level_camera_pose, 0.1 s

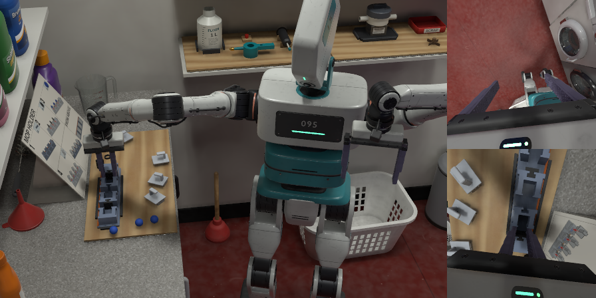R -404 1267 1510, 0 100 0, -99 0 -14, 27. L 394 1030 1220, 0 100 0, -98 0 19, 128. Base. Camera 1312, -1 61 79, 100 1 0
R399817628500600500401500486027 L599758555500600500402500519128 B500500500

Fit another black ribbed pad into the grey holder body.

R399817628500600500401500486042
